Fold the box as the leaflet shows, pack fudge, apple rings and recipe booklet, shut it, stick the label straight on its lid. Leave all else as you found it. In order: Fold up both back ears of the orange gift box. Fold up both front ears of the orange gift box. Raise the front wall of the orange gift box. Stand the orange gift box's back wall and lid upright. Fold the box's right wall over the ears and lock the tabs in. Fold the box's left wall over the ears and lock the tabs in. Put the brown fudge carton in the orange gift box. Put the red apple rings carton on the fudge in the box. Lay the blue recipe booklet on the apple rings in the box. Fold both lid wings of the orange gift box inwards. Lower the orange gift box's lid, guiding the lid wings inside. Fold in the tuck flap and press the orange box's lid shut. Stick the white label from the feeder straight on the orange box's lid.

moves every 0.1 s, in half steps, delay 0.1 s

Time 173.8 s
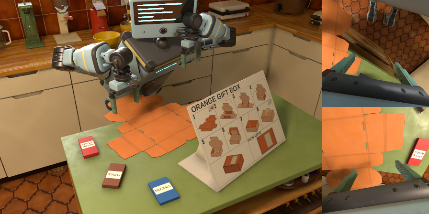C531 R461666524500600500432500426110e395624561 L536654611501600499567500574110e588635655

hold
R500496500 L500496500
R500484500e498494496 L500484500e498482504
R498470502e496482494 L498470502e496466506
R498458502e496470496 L498458502e494456508
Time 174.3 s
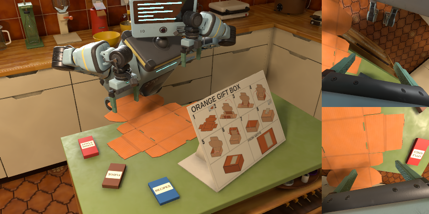C531 R461663524500600500432500426110e395624560 L536651611501600499567500574110e587633656

R500450500e500462498 L500450500e492454506
R500448500e502460500 L500448500e490452506
R500456500e500462502 L500458500e494458506
R500462500e498464502 L500462500498500498500e496462504
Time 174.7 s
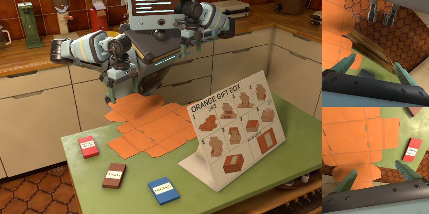C531 R461654524500600500432500426110e394616560 L535641611501600500567500574110e586623657

R500462500498500498500e498464500 L500462500e496462504
R500460500e498462500 L500460500e496458506
R500458500500500500500e502458500 L500458500e494458506
R502460500e502458500 L502460500e494460504
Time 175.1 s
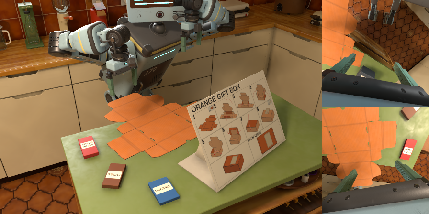C531 R461644524501600499432500426110e394608560 L535632611501600499567500574110e585614658

R502460500e502458500 L502460500e494460504
R500460498e500460500 L500460498e496460504
R500462500e500460500 L500462500e496460504
R500472500e500464498 L500474500502500502500e500466506
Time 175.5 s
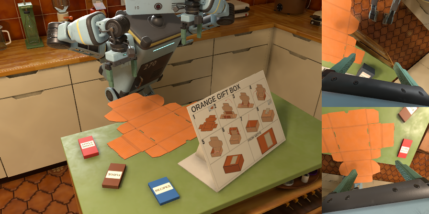C531 R461636524500600499432500426110e395598560 L536623611501600499567500574110e584605659

R502486498e500476496 L502484498e500478504
R502498498502500502500e502494496 L502498498
R500502500e502502498
L500498500
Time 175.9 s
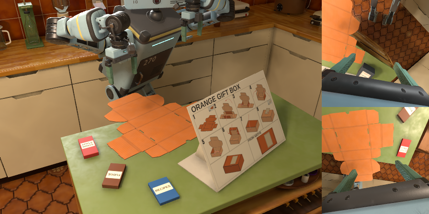C531 R461632524500600500432500426110e395593559 L536621611500600500567500574110e584601660

hold
R500498500
B500499500
B499494498
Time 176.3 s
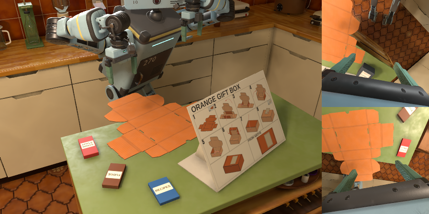C531 R461632524500600500432500426110e395593559 L536620611501600500567500574110e584601660

B499488495
B498481493
B497475491
B497470489
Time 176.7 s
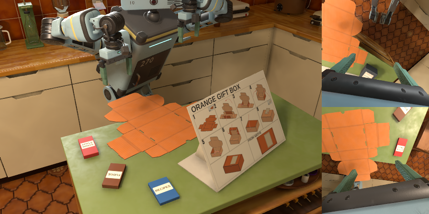C531 R454632520499600500431500427110e390593557 L531620606500600499568500573110e580601656

B497468488
B496467487
B496467488
B496467488
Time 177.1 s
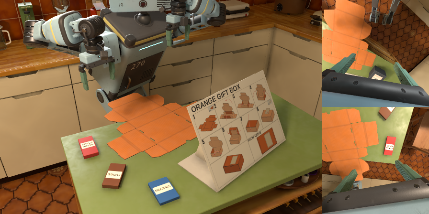C531 R438632511500600500429500430110e376593551 L517620594501600500571500571110e569601643

B497471489
B498475491
B498480493
B498486495
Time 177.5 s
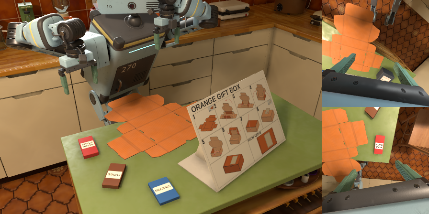C531 R423632504500600500426500432110e362593546 L505620584501600500573500568110e558601631

B499494497
B500497499
B501494498
B502487497
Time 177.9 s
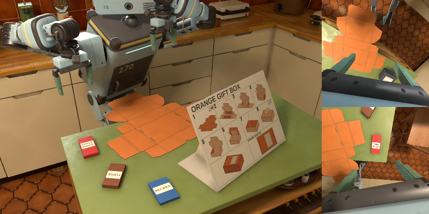C531 R420632503500600500426500433110e357593544 L502620583501600499573500568110e554601627

B502480495
B503473494
B503469493
B503467493
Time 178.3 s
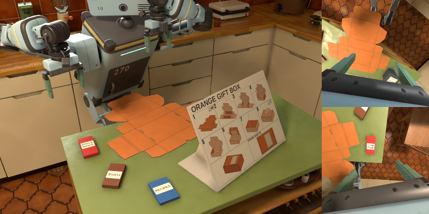C531 R411632496500600500425500434110e351593539 L495620574500600499575500567110e549601620

B504466492
B504467492
B503469493
B503471494
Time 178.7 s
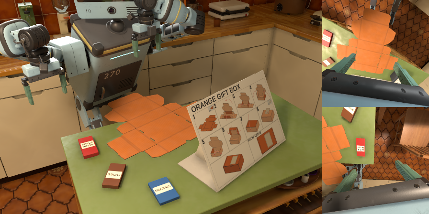C531 R398632486500600500423500436110e338593531 L483620562501600500576500565110e538601606

B503476494
B502481495
B501488497
B500495499
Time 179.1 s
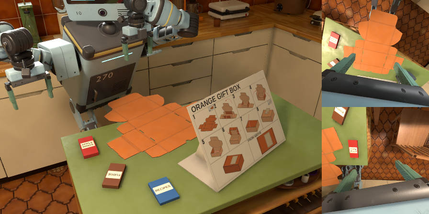C531 R388632479500600500422500437110e329593524 L475620554501600500577500564110e530601596

hold
hold
hold
hold
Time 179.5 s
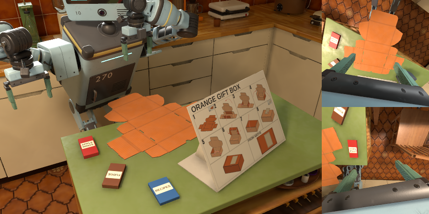C531 R388632479500600500422500437110e328593524 L475620554500600499577500564110e529601595

hold
hold
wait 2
R498500500
R496502498500504498500
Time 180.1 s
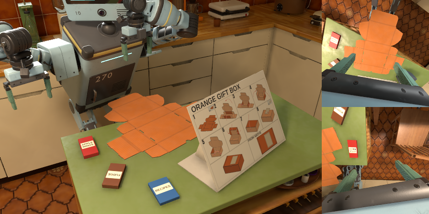C531 R388632479500600500422500437110e328593524 L475620554501600499577500564110e529601595

R492502496500506496500
R488504497500508496500
R486506497500510494500
R486508495502512492500
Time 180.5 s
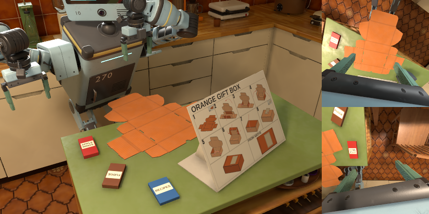C531 R386633478502600500420502440110e326596524 L475620554500600499577500564110e529601595

R486510493502514490500
R486512493502516490500
R486514493502516490500
R488516493503516488500
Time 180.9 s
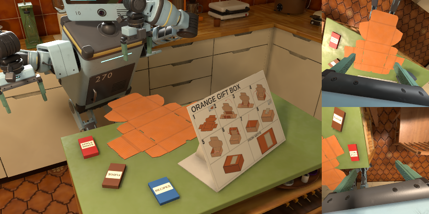C531 R383635477509600501414508449110e322603524 L475620554500600499577500564110e529601595

R492520492503516486500
R498522492503516486500
R506522492505516486500e493554486
R514524491507516486500e499562480
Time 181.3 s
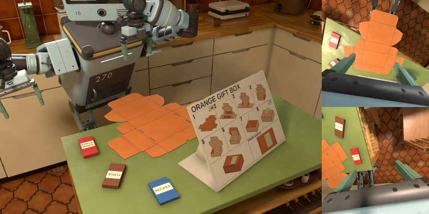C531 R382639475519598501410518460110e318613523 L475620554500600499577500564110e529601595

R524528493507514488500e507562476
R534528494507510488500e513558473
R544530496509508488500
R556530497509504488500e530554465 Le500502500
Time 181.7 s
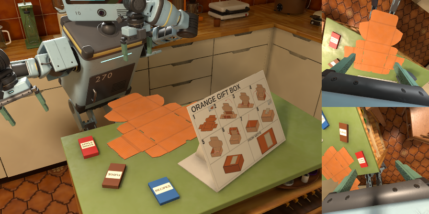C531 R387645474529596504409529470110e319626518 L475620554500600499577500564110e529601595

R568532501510498492500e538548458
R580532508510494494500e546538458
R589534514510490496500e556534455
R593530522508488498500e560530457
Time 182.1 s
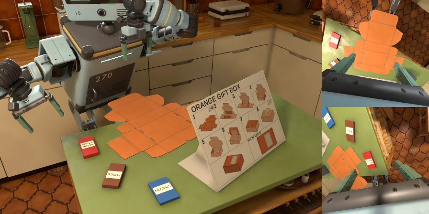C531 R402652474536593511411538473110e327637509 L475620554501600499577500564110e529601595

R593526526506486500500e562514459
R592522532504484504500e566508461
R588518536502482506500e570502463
R584514538500482506500e565490469
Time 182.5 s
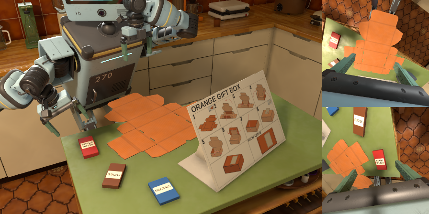C531 R422658480533592520414538465110e342641500 L475620554501600500577500564110e529601595

R578512538496484508500e563482473
R572510539494484510500e565474475
R564508537492486510500e563470479
R558506535490486510500e561470483
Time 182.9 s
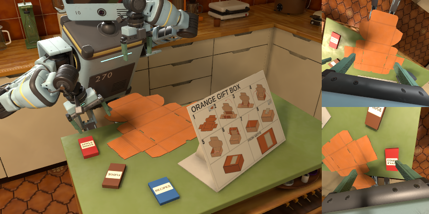C531 R438660487526594522417533455110e356638493 L475620554501600499577500564110e529601595

R550504534488488511500e557466487
R541504530489490513500e554464491
R535504526489490513500e548460496
R529502521488492511500e538462498
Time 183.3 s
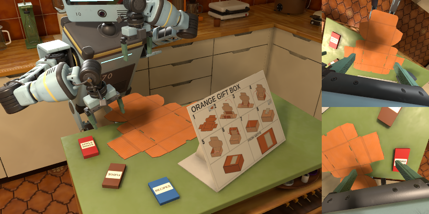C531 R450662496514598515420520444110e369631490 L475620554501600500577500564110e529601595

R523504517488494509500e536464500
R519504513488494509500e532470501
R517500511488496509500e528468505
R510504510490496508500e522476503
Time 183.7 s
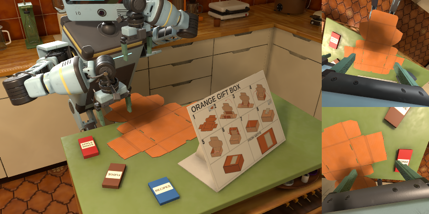C531 R456662499506600507422508438110e377622490 L475620554501600499577500564110e529601595

R508500506492498506500e516480503
R506498504494498504500e514482503
hold
R502500500
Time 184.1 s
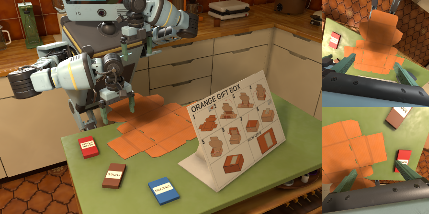C531 R458662501500600501423500436110e381618491 L475620554501600499577500564110e529601595

hold
hold
hold
R498502504500500500460 L510512506500500500460e513494515
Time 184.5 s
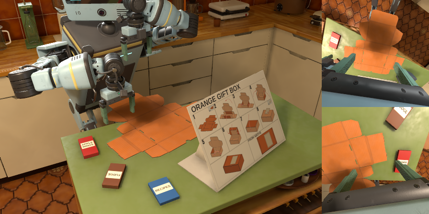C531 R458662501500600500423500436110e382617491 L475620554501600499577500564110e529601595

R494506508500500500460 L523528513500500500460e527492531
R491514514500500500460 L539548522500500500460e546494552
R489522519498500500460 L553566530500500500460e555492569
R483528525498500500460 L562576535500500500460e558494579
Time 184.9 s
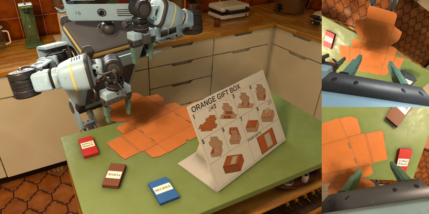C531 R457665503500600500423500436074e381618491 L481628557501600499577500564067e535600602

R477534531500500500460 L564578537500500502460e559518573
R476538535500500500460 L566580539500500502460e557542561
R476540537500500500462 L566582537500500500469
R476540535 L564582537
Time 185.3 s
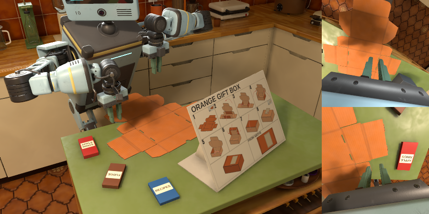C531 R452672510500600499423500436017e377621491 L495645565500600499577500564009e548604617

R477544531 L564582537
R485550523 L564580537502498500500
R493556512 L564580537e529548567
R498552504 L566580537e525546569
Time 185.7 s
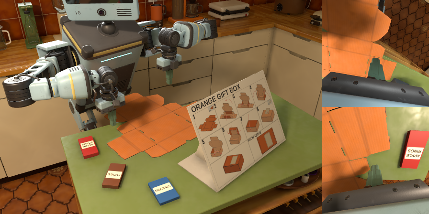C531 R448683516500600499423500436000e375625490 L509663573500600500577500564000e557617630

R502546498e500514498 L562582535e519548567
R504538498e502512498 L549590526
R502528498 L537594512
R500520498 L520582503
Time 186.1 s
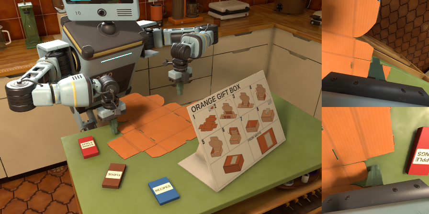C531 R448692516500600500423500436000e375630490 L521682579500600500577500564000e562627644

R500512498 L508560498
R500510500 L502538498
R500510500 L500524500
L500512500
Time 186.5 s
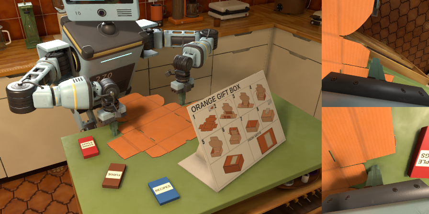C531 R448694516500600499423500436000e375631490 L523694579500600500577500564000e562634646

hold
hold
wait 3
L502498498
hold
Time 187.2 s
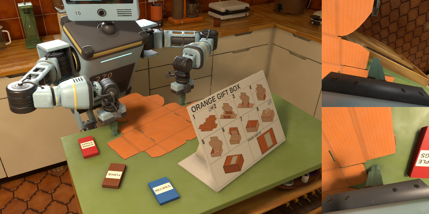C531 R448694516500600499423500436000e376631490 L523695579500600500577500564000e562635646

hold
L500500498
hold
R502510502 L500500498
R511504512 L494500492
R521500521 L487498487
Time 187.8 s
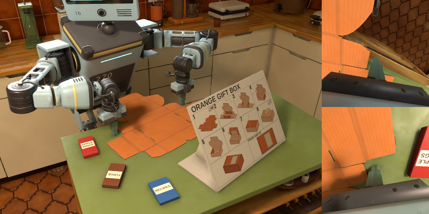C531 R448694516500600499423499436000e376631490 L523695579500600500577500564000e562635646

R525500523 L485498487
R519500517 L488498491
R510496510 L489494488
R510488510502500498500 L487486489
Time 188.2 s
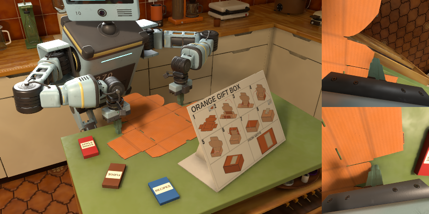C531 R452694519499600499423498436000e381631490 L521695577501600501576499565000e562635642

R513474511 L485472487
R517464513 L483460483
R521458517 L479454481
R523460519e514476501 L477458481
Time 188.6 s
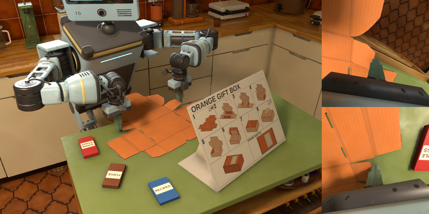C531 R453688520498600498423497436000e383629490 L520688576501600501576498564000e561633640

R519476515 L483478485
R510494510
hold
hold
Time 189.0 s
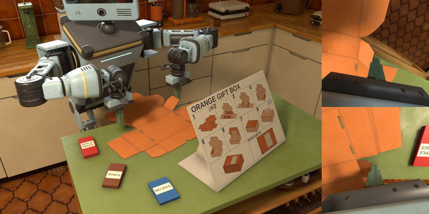C531 R455683522499600499423498437000e385625490 L517683574501600501577499564000e561630637

R488514493502500498500 L517512511498502502500
R473524481 L533520524
R475538479 L529534525
R485544489 L515544513
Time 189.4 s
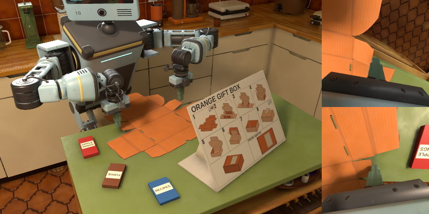C531 R451687519500600499423499437000e381627490 L522686577500600500577500564000e562631642

R504534502 L496534496
R519510513500502500500 L481512485
R525480521 L477480481
R525456523e532470503 L475456479
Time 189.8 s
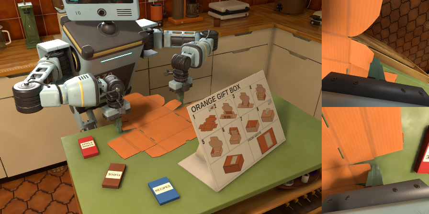C531 R452692520499600499422499437000e381631490 L521691576500600500577500564000e562635642

R531452527 L469452473
R533462528502500498500 L467464472
R535476530504500496500 L465476472498500502500
R535484528506500492500 L467482472494500506500e493488472
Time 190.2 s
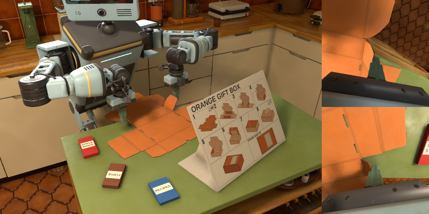C531 R459682525500600500422500437000e388625490 L514682571500600500577500563000e560631635

R533490526511500483500 L469488473487500515500
R531498527519500477500 L469498473481500523500
R533510528521500475500 L465512472479500525500
R539520528521500475500 L462520468479500525500
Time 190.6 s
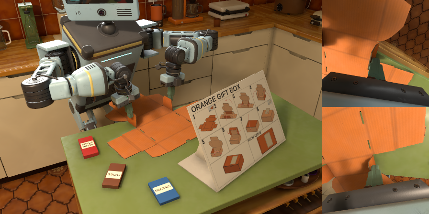C531 R466681531513599510423516438000e390627490 L507680565488599490576516563000e560631633

R535530526519500477500 L467530472481500523500
R529536523517500479500 L471538477483500521500
R523540519511500485500 L477542483489500513500
R517538513 L483538487
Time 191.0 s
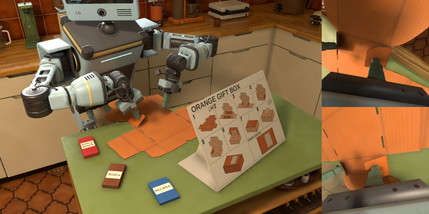C531 R473688537529593523428537441000e388636490 L500687560472593477572536559000e560639635

R508522506500500500500 L492522492
R502508502
hold
hold
R500486498498500502500e506482500 L500490500502500500500
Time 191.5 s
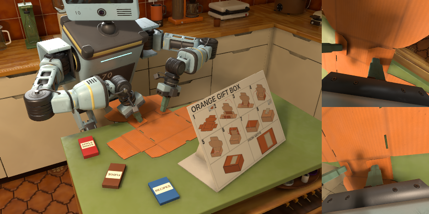C531 R474692538529593523428537441000e389639490 L499690558472593476572537559000e560642634

R498466494496500504500 L504470500504500498500e502474494
R495438478494500508500 L520438497506500492500
R492420460491500512500 L538418496509500488500
R493428432489500513500 L566426491511500487500
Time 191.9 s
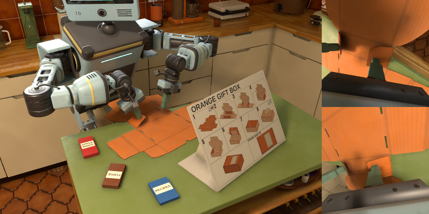C531 R474684536526594521427533440000e390633490 L501684558474594478573533560000e560637633

R494450408491500512500 L591448486511500487500
R497468392491500514500 L607468481511500487500
R503478388489500515500e506474504 L611480475511500485500
R513498389489500513500 L609500467511500485500
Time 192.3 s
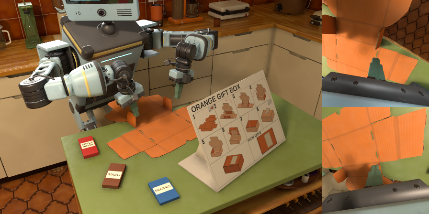C531 R473672517516598513424521438000e389626490 L519671555484598486576521562000e560630632

R521518391489500513500 L604518461511500485500
R525534391489500515500 L602534455511500485500
R527538395487500513500 L598538453511500485500
R524558411488500511500 L584558460509500486500
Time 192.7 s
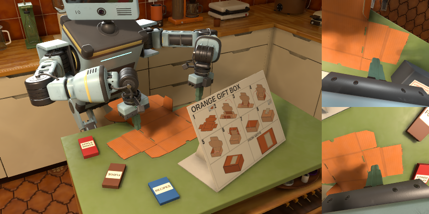C531 R476674494506600506423508437000e395625491 L541673547493600495577508563000e557628626

R521576433492500508500e542526508 L563576469506500490500
R514576463 L535576480502500494500e493526478
R509564486 L516564489
R504544498 L502540496
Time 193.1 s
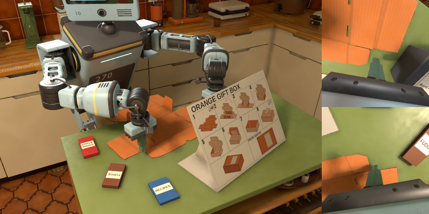C531 R480688479500600501422500437000e404631493 L555687540499600501577500563000e554633617

R500526500 L498528500
R500514500
L500508500
hold
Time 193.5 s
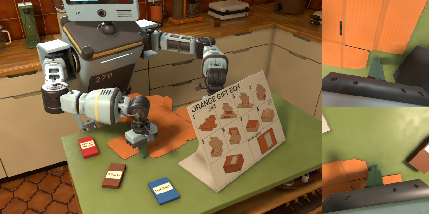C531 R481694478500600500423500437000e405634493 L555693540500600500577500563000e554636617

hold
R508502504 L492504494
R514498509 L485498487
R519498513 L481500483
R515500511 L483500487
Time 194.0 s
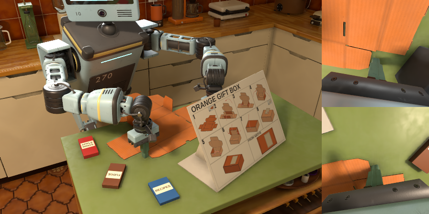C531 R483694480500600500423500437000e406634493 L553693538500600500577500563000e554636616

R510496510 L488494493
R510488510 L488486491
R513474511 L485474489
R517462515e508474506 L483464487
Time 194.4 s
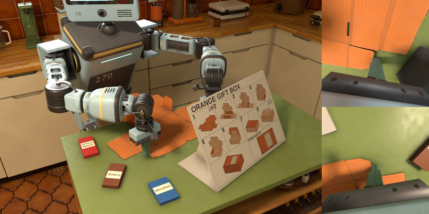C531 R483692480499600499422498437000e408633494 L553691537501600501577498564000e553635614

R521458519e512476505 L477458483
R523460521e514478507 L475460481
R517482517502498498500e510496504 L481482485
R513492511e504498502 L485492489
